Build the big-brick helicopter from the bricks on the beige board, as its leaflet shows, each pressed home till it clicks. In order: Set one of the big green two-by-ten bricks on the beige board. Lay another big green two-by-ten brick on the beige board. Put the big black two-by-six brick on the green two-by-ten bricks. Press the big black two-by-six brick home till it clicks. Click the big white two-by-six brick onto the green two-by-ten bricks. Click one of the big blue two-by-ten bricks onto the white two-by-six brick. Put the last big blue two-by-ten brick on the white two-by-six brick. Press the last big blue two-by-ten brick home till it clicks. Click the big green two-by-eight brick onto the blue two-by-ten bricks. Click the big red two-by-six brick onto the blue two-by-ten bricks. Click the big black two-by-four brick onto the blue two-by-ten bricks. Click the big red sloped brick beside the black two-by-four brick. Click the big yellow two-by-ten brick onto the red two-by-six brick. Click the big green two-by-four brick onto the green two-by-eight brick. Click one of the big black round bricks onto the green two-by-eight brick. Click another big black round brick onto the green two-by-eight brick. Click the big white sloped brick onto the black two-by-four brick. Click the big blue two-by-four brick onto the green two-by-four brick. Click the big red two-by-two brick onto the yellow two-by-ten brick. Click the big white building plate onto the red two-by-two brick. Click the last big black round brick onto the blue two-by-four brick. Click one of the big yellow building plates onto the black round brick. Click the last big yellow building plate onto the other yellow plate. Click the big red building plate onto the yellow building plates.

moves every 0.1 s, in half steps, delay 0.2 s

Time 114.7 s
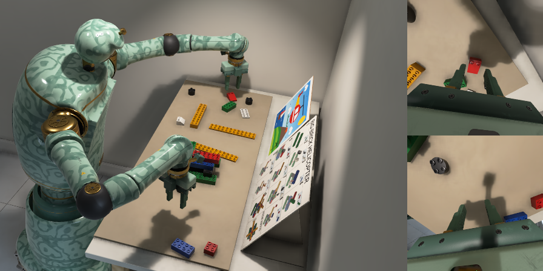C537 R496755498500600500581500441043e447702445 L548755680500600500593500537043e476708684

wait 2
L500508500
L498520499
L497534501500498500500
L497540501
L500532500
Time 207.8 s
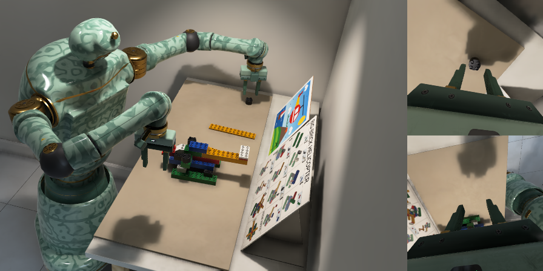C537 R479722501500600500401500517050e420690466 L568755671501600500600499505043e498705690

L498534499
L498540499
L497534501
L497520501
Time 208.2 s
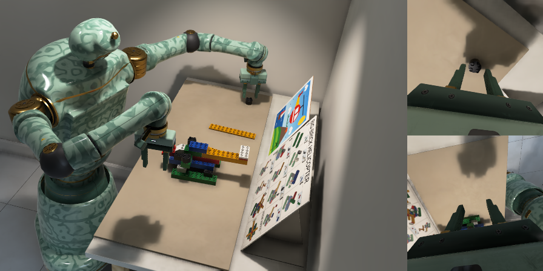C537 R479722501500600500401500517050e420690466 L568761671500600501600500506043e498706690

L499508502
L500502500
hold
L500498500499500502460
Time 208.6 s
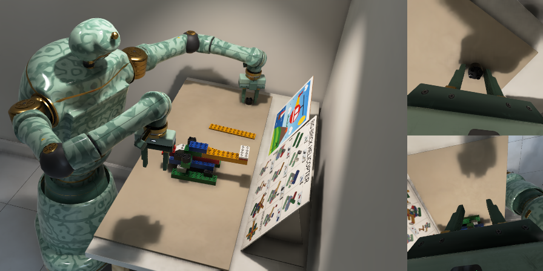C537 R479722501500600500401500517050e420690466 L567765671500600501600500506043e498706690

L499498502499500502460
L499498502500500500469
hold
L498498499
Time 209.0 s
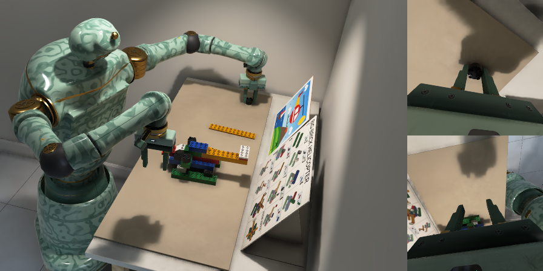C537 R479722501500600500401500517050e420690466 L567765671499600500600501506031e498706689

hold
hold
hold
L500494500
L500486500
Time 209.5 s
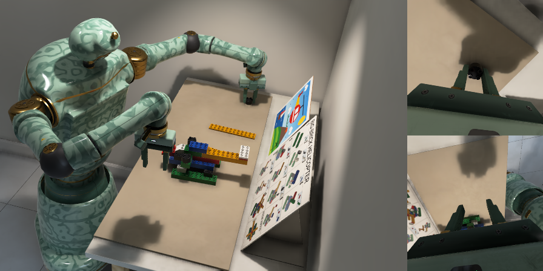C537 R479722501500600500401500517050e420690466 L567765671499600500600501506031e498706689

L497476496
L491466491
L481456469
L469450444500502500500
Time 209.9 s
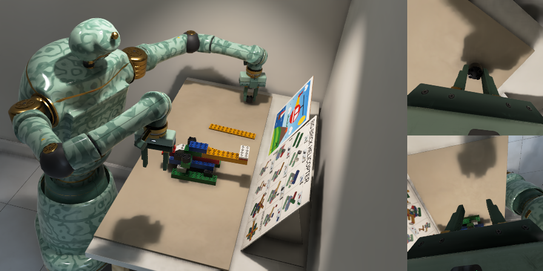C537 R479722501500600500401500517050e420690466 L567760670500600500600500506031e498706690

L458446418500506500500
L450444400499506502500
L442442393499506502500
L441442390499506502500
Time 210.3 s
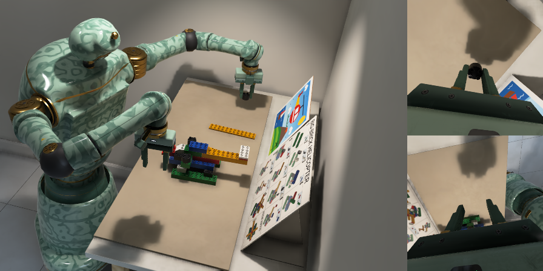C537 R479722501500600500401500517050e420690466 L559749653501600500600499503031e497704690

L443446391499506502500
L443450391499508502500e538480459
L441456390499508502500e540474451
L441462390499506502500
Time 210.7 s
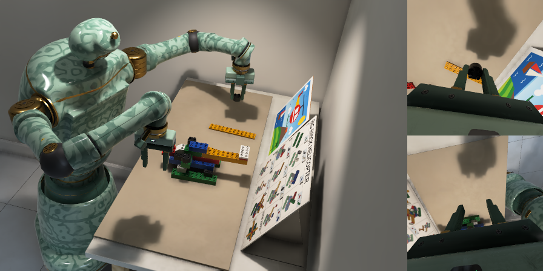C537 R479722501500600500401500517050e420690466 L547737629501600500600499498031e503702684

L441474390499506502500
L441484390499506502500
L441492390499506502500
L442496389499506502500
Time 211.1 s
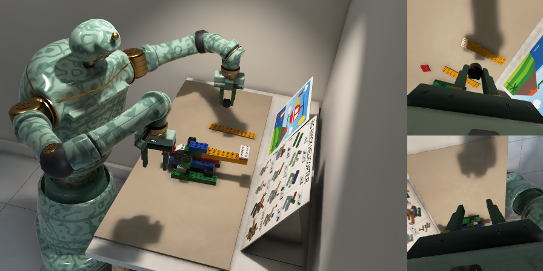C537 R479722501500600500401500517050e420690466 L534731605500600500600500494031e512697671

L442498389499506502500
L443500391498506499500
L443500391498506499500
L443500391497506501500
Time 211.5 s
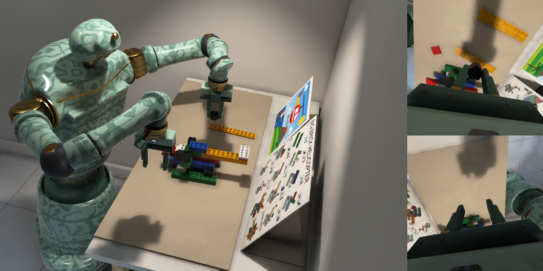C537 R479722501500600500401500517050e420690466 L522731581500600501599500489031e520692651

L445502397497506501500
L451506407497506501500
L463508430
L476510457498502499500
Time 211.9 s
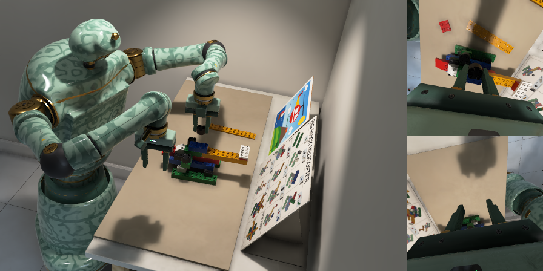C537 R479722501500600500401500517050e420690466 L511731559500600501599500485031e521689629

L488506480
L497502494
Le501508498
hold
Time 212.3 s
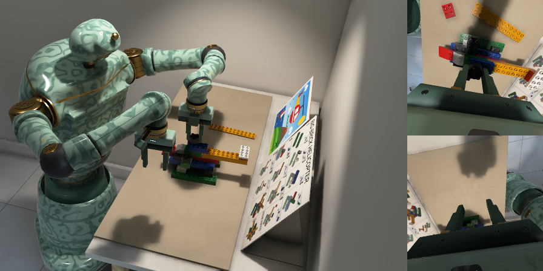C537 R479722501500600500401500517050e420690466 L508733553500600500599500484031e521689623

L497498501
hold
hold
hold
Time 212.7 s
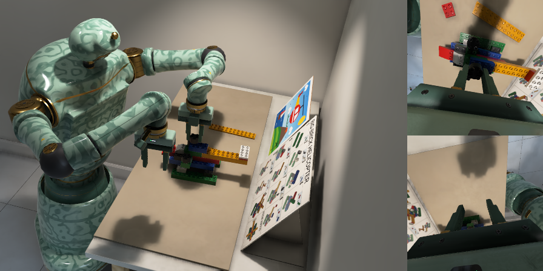C537 R479722501500600500401500517050e420690466 L508733553500600500599500484031e521690623

hold
hold
hold
L499500502
hold
L499498502
L499498502
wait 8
L500504500
L500508500501502503500
L500510500
